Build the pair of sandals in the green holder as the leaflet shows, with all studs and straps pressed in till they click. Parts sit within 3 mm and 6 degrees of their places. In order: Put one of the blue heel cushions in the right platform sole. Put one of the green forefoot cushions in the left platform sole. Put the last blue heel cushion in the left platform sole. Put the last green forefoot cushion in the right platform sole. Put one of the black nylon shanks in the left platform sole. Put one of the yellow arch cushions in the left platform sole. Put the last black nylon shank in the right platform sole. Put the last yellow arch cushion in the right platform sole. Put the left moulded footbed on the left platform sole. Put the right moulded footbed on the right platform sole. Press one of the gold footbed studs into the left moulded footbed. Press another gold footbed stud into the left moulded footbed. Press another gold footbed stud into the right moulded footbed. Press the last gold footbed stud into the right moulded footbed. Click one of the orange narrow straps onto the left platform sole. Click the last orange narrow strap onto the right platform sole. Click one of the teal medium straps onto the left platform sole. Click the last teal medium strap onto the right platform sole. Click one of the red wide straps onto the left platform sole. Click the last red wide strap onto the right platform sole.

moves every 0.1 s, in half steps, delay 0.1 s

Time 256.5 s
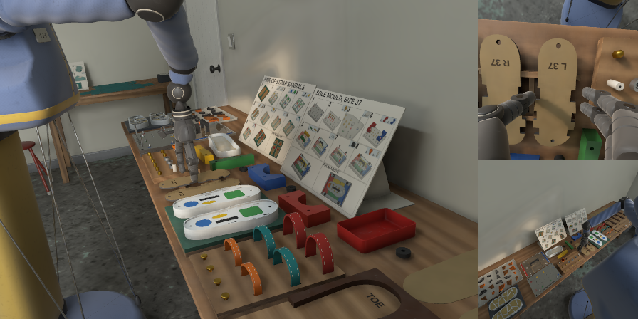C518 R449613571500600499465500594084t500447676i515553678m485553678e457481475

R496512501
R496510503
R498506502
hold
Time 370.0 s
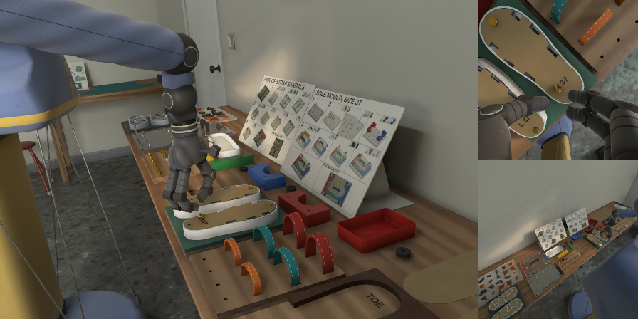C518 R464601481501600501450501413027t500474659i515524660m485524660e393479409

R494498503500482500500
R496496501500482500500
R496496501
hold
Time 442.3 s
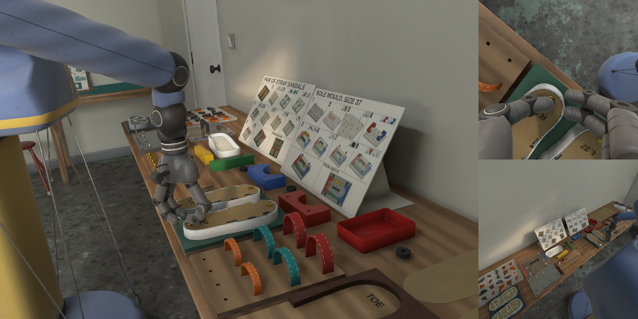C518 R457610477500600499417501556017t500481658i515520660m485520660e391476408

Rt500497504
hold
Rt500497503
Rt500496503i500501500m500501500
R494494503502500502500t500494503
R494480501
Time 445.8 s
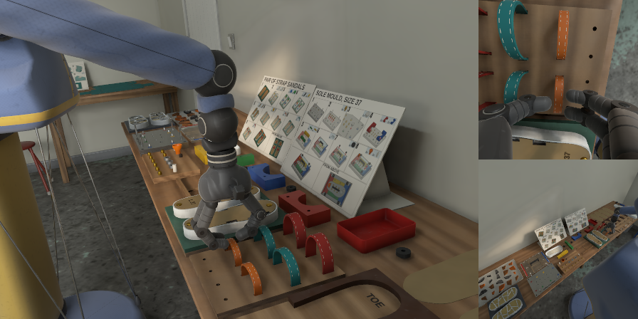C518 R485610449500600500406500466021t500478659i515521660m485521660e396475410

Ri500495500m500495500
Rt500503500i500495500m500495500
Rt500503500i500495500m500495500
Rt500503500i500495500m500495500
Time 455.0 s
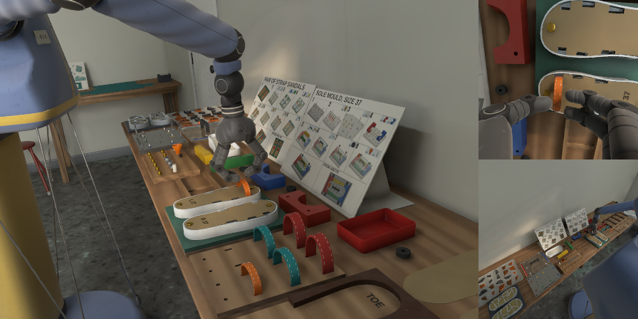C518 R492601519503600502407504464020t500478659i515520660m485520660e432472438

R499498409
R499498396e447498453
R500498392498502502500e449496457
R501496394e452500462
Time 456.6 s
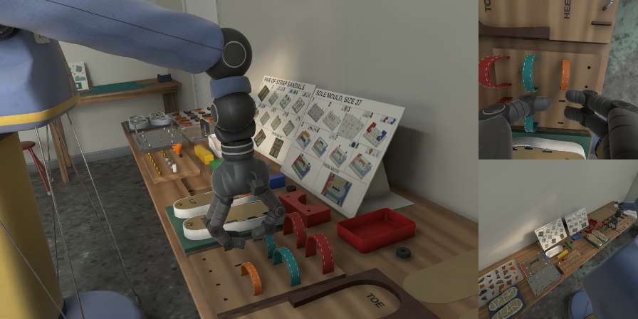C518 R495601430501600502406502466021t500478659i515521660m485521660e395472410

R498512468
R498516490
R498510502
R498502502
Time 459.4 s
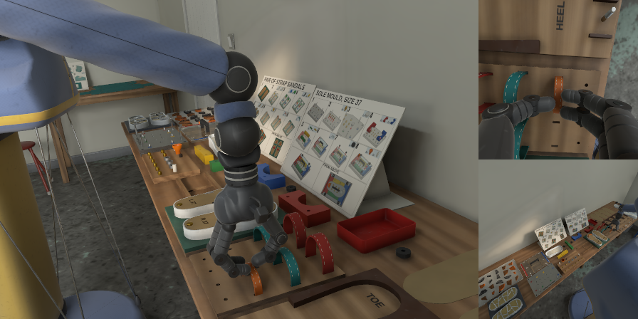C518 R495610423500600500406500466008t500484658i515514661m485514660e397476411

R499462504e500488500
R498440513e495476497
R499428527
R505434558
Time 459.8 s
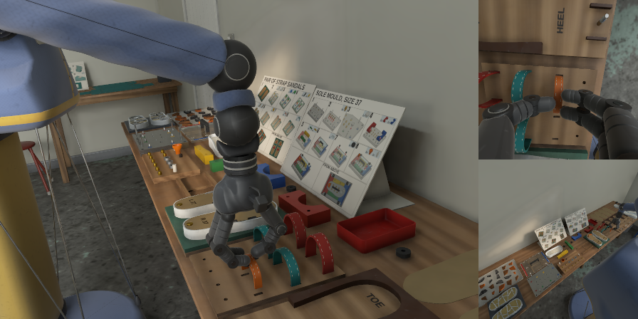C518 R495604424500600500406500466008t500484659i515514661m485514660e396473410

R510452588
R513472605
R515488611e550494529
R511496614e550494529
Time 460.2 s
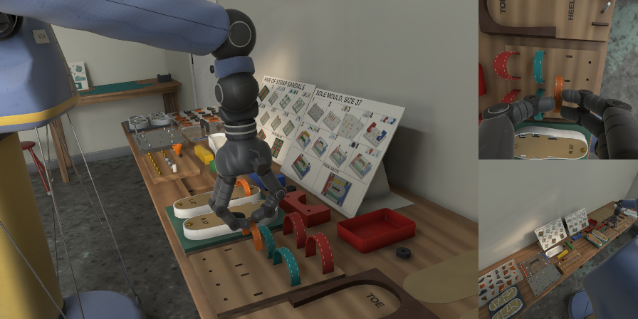C518 R497594440500600499406500466008t500484659i515514661m485514660e399470412

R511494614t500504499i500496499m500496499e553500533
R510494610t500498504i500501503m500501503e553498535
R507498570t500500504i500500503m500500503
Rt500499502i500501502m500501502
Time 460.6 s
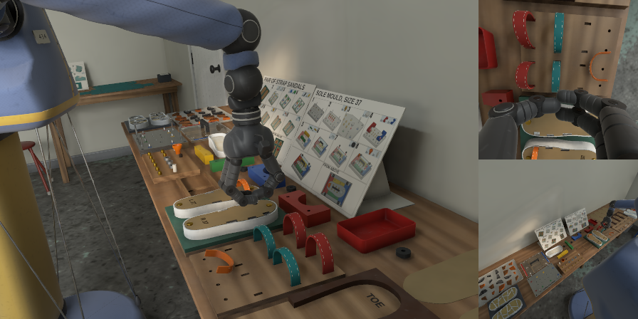C518 R499594464500600499406499466000t500492656i515506658m485507657e409468419

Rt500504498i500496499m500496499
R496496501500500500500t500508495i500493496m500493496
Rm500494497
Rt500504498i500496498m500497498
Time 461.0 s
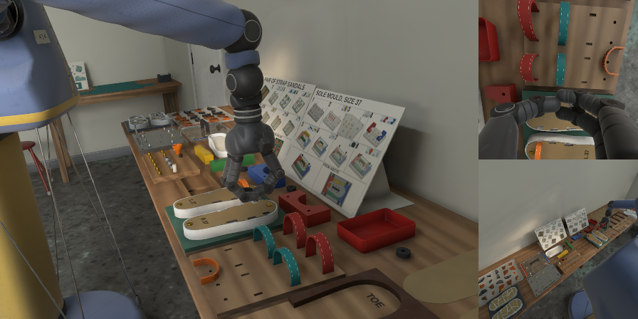C518 R500593467500600499406499466000t500494657i515505659m485505658e411468420

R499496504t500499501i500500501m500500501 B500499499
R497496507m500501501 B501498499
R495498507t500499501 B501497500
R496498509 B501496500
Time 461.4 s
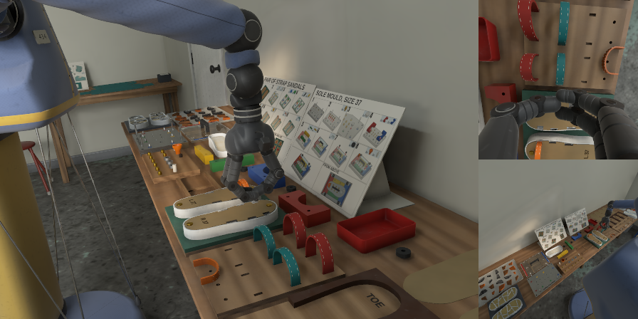C518 R500593467499600499406499466000t500492658i515505660m485506659e411468420

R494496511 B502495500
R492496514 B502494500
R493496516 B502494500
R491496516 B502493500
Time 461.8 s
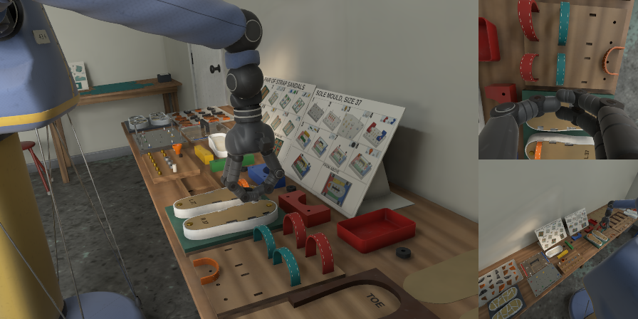C518 R500594467500600499406499466000t500492658i515506660m485506659e412468418

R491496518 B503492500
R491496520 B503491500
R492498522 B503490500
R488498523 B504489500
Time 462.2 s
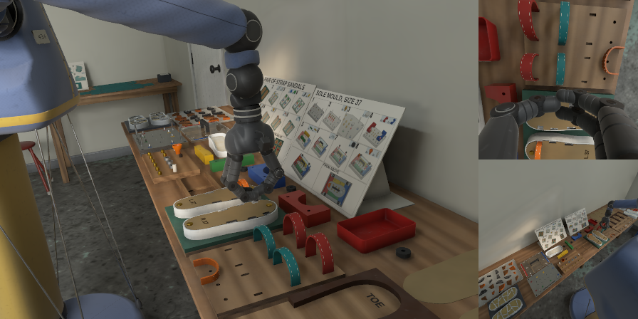C518 R500593467500600499406499466000t500492658i515506660m485506659e414468415

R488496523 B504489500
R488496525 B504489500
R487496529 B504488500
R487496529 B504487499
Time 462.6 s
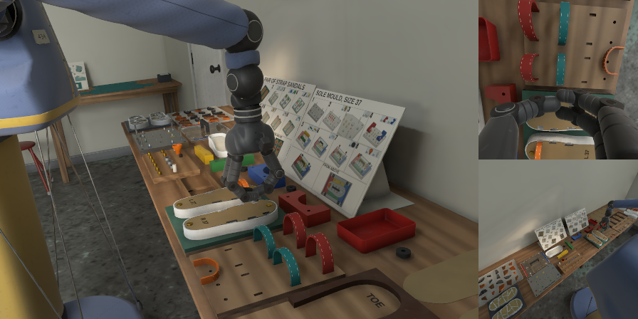C518 R500593467500600499406499466000t500492658i515506660m485506659e417468411

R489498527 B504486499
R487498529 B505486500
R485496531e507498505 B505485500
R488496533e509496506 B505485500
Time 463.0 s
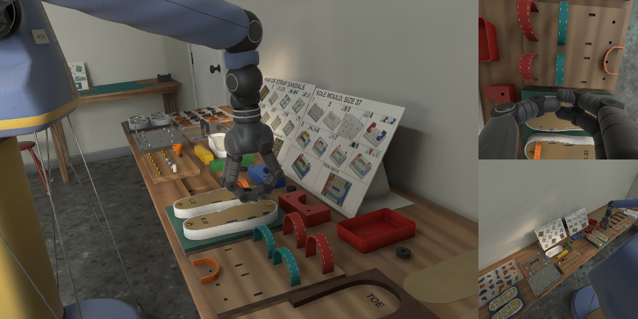C518 R499594467500600499406499466000t500492658i515506660m485506659e420469406

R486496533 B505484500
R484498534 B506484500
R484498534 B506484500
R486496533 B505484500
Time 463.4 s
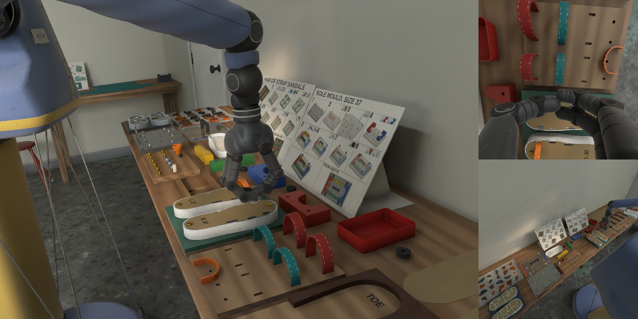C518 R499593467500600499406499466000t500492658i515506660m485506659e425468401

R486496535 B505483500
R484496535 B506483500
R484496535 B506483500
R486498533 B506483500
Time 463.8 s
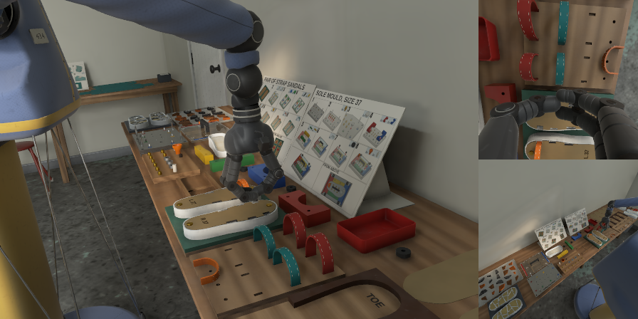C518 R499593467500600499406499466000t500492658i515506660m485506659e430469396

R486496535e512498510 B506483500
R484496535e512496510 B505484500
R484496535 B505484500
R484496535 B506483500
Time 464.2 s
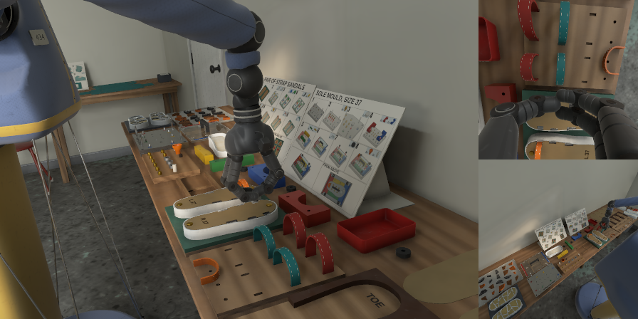C518 R500594467500600499406499466000t500492658i515506660m485506659e435468392

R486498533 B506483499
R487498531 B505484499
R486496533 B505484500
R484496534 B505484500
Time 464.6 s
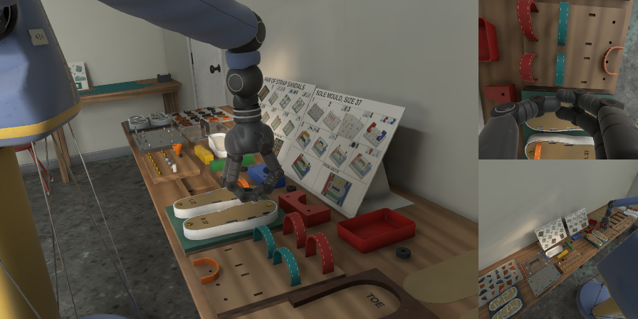C518 R499594467499600499406499466000t500492658i515506660m485506659e441468387

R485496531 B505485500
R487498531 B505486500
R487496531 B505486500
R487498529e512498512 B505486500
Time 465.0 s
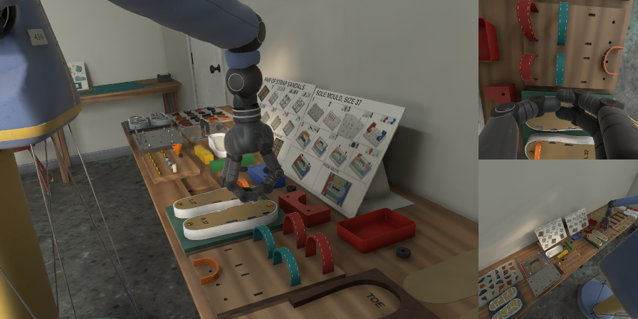C518 R499593467500600499406499466000t500492658i515506660m485506659e446469384

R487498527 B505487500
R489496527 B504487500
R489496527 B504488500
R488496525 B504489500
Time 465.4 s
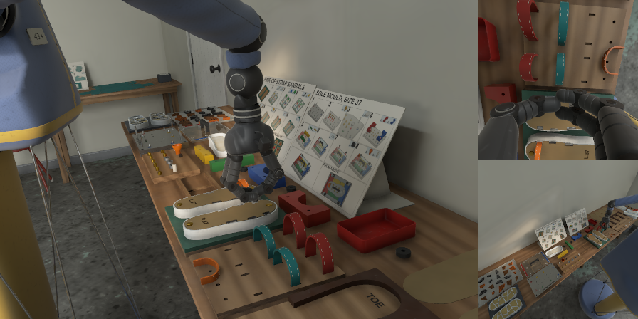C518 R499593467499600499406499466000t500492658i515506660m485506659e452468381

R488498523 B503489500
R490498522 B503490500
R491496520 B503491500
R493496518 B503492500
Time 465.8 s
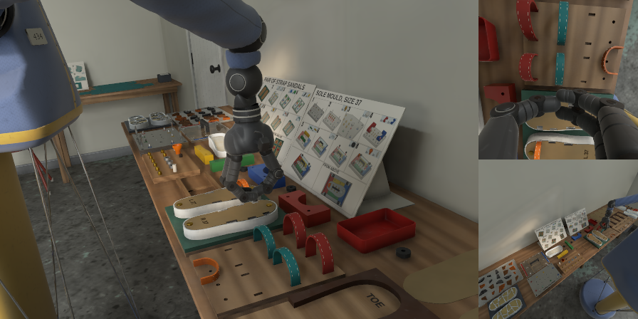C518 R499593467499600499406499466000t500492658i515506660m485506659e456468378

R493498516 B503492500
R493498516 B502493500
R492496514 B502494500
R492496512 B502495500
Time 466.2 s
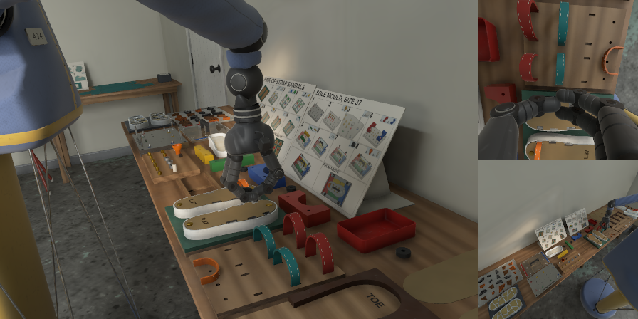C518 R499594467499600499406499466000t500492658i515506660m485506659e459469377

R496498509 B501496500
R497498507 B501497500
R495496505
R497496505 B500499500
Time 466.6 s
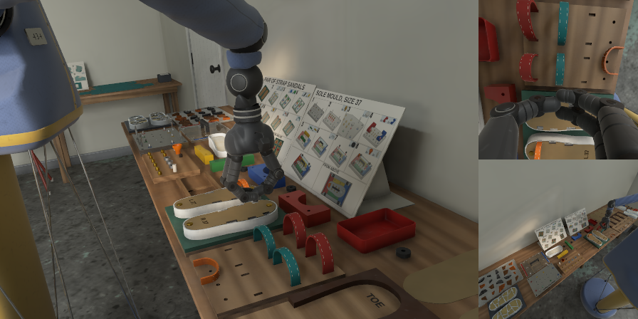C518 R499594467499600499406499466000t500492658i515506660m485506659e460469376

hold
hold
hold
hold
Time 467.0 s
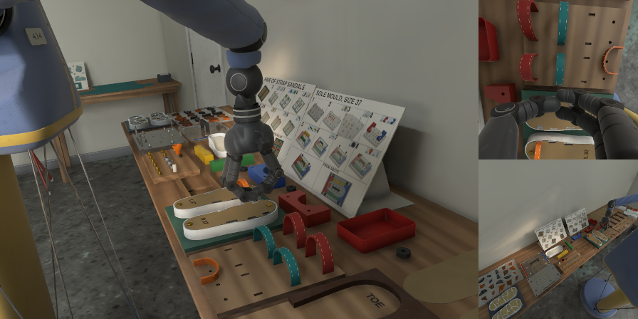C518 R499593467499600499406499466000t500492658i515506660m485506659e460469376

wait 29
Rt500496504i500504503m500503503
Rt500479515i500522516m500522516
Rt500452523i500545524m500551523
Rt500435517i500570516m500569516
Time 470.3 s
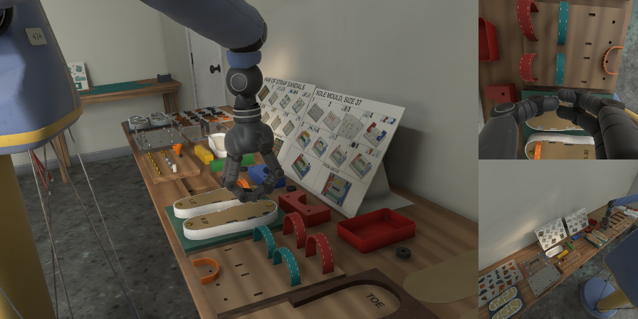C518 R499593467499600499406499466002t500487663i515511665m485511665e460469376

Rt500438504i500557505
Ri500535497m500533497
Ri500520495m500517496
Rt500493497m500512496
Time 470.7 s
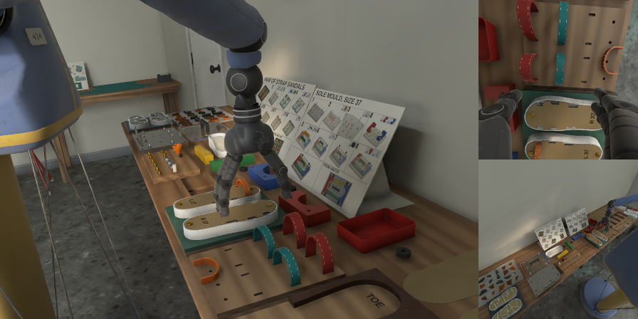C518 R499593467499600499406499466142t500415679i515580682m485579681e460469376

Rt500497499i500506498m500505498
R494496501498504502500t500507499i500493499m500493499
R487494498497512505500t500512500i500489499m500488500
R479492496495520507500i500490499m500489500e503490504
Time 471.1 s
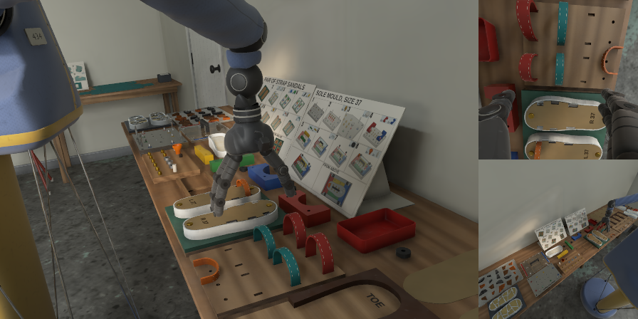C518 R499593467499600499406498467152t500410677i515587679m485586679e461469376

R472492491492526510500t500509499i500490499m500490499e511470514
R469492487490532512500t500507500i500489500m500489500e514466520
R469492485488534514500t500506500i500489500m500489500e514462520
R470496481488536514500t500506500i500488500m500488500e512472520
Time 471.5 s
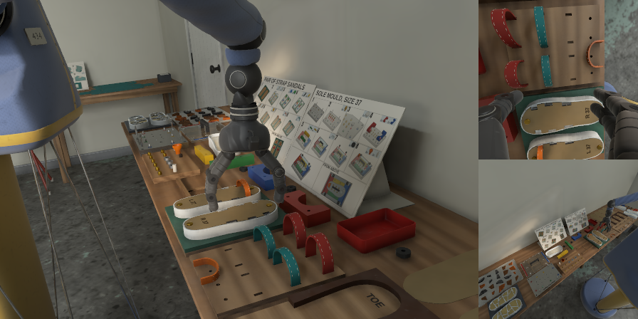C518 R494592465492600495401491485125t500424677i515572678m485571678e462464379

R474496478486534513500t500507500i500489500m500489500e508486511
R475498474486534513500t500508500i500495500m500496500e508498511
R476502472484534511500t500508500i500495500m500496500e511484516
R480502471484534511500t500509500e515476524
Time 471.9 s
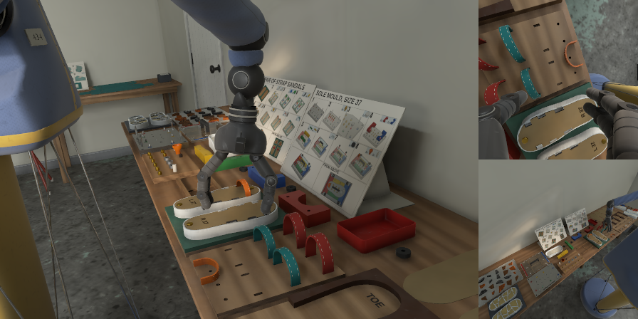C518 R488592459480597489402482512105t500432677i515560678m485559678e464460382

R480504471482534512500t500498500i500498500m500498500e514492520
R482502471481534510500t500501500i500495500m500495500e510506512
R482506469481532510500t500503500i500499500m500499500e510506512
R482504469479532510500t500502500e517486525
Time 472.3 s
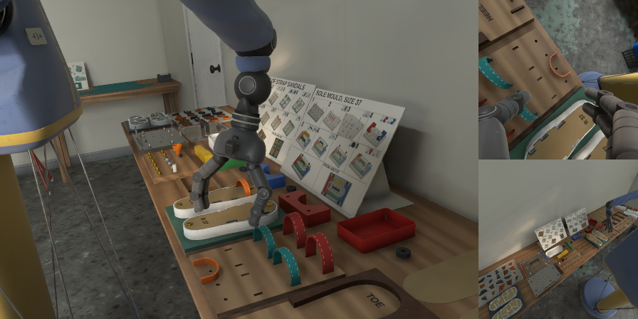C518 R484593453469594484411478539098t500436677i515557678m485556678e466457385

R482504471479532508500t500505500i500498500m500499500e517486527
R483504473477532508500t500503500i500501500m500501500e516500521
R480506471477530508500i500498500m500499500e513504516
R480508469477530506500i500501500m500501500e520496533
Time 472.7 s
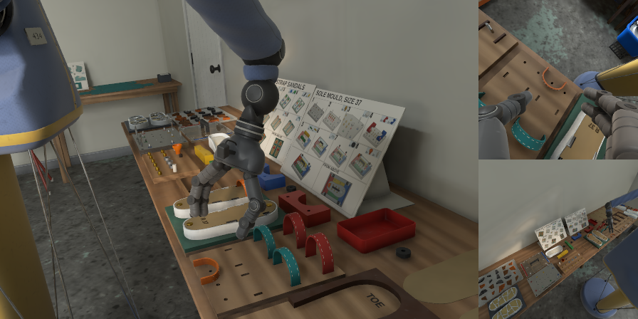C518 R480595446459589479424480562092t500441677i515555678m485555678e469455390

R482510471475530507500e523496534
R483518477477528510500e524518530
R486528480483526515500m500501500
R489530484487520517500
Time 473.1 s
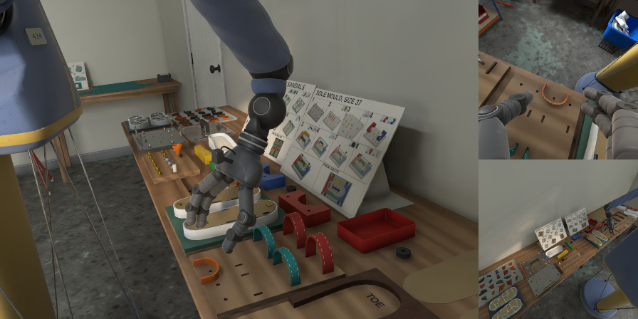C518 R477598439449582475441488580091t500442677i515556678m485556678e473455395

R492528491491516516500e527534538
R493522497492512514500e529518546
R496514501496508509500e524508542
R498510502497504507500e518510529
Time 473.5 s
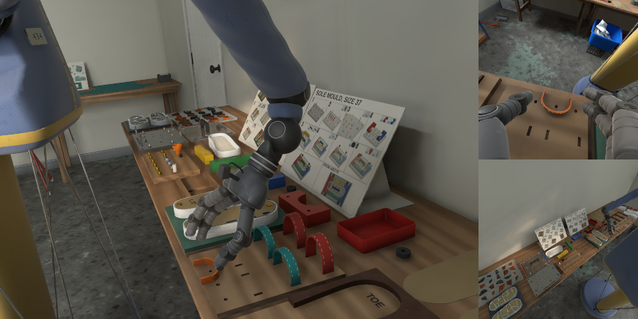C518 R475604437436573476454488588091t500442677i515556678m485556678e478461402

R498508500497504505500e512516518
R496506499497504505500e508518511
hold
R498498502
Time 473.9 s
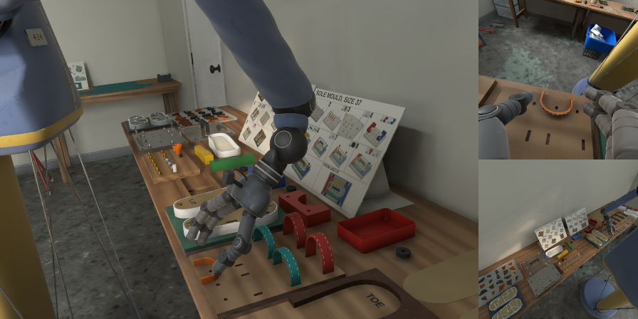C518 R475606436432570477457488590091t500442677i515556678m485556678e480463406

hold
hold
R498504502500502498500
R496516503
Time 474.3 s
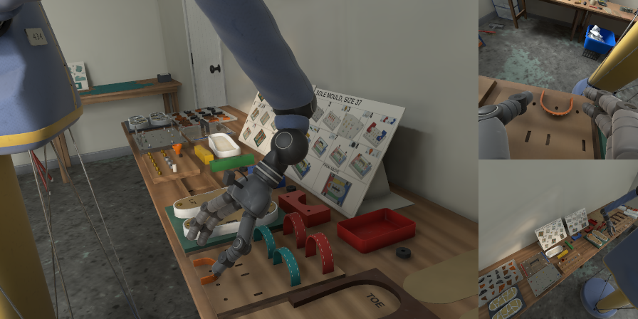C518 R475606437432569477458488590091t500442677i515556678m485556678e481464406

R496524501500502500500
R496524501
R498516502
R498506502500500498500
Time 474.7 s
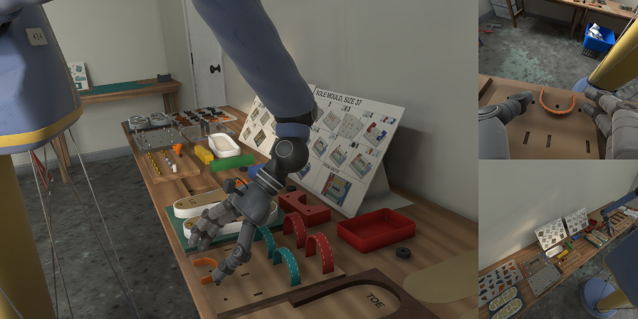C518 R475611437432569478459488590091t500442677i515556678m485556678e481467407

hold
hold
hold
hold
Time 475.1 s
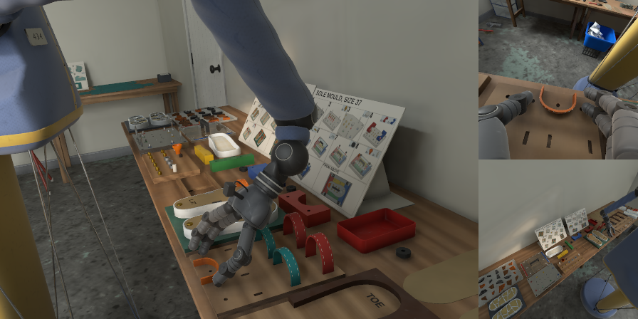C518 R475612437432570478459489590091t500442677i515556678m485556678e481468407

R498500502
R496504503
R496504503
R498504500
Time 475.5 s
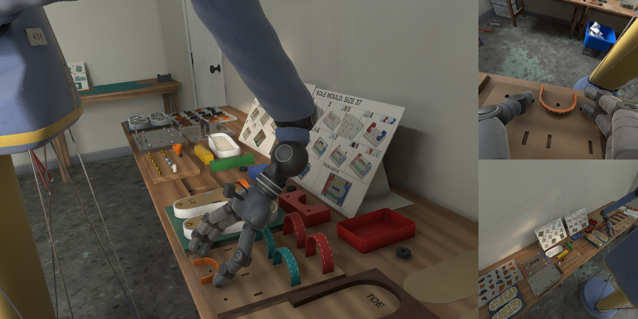C518 R474613437432570478459489590091t500442677i515556678m485556678e481469407

R498504502
R498496502
Rt500499500
hold
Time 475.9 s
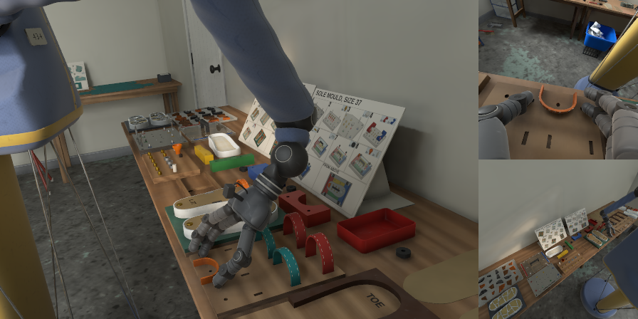C518 R475613437432570477459489591091t500442677i515556678m485556678e481469407

hold
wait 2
Rt500504500i500495500m500495500
hold
Rt500504500i500495500
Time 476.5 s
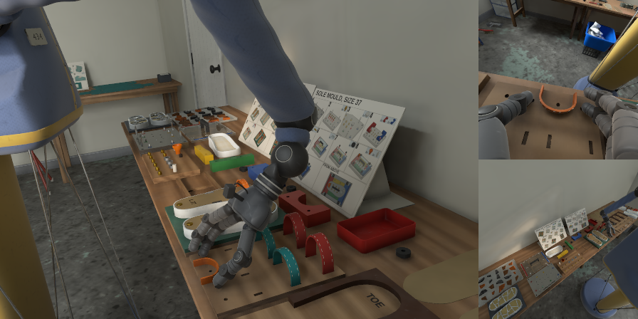C518 R475613437432570478459489590091t500443677i515555678m485556678e481469407

Rt500504500i500495500m500495500
Rt500504500i500495500m500495500
Rt500504500i500495500m500495500
Rt500505500i500495500m500495500
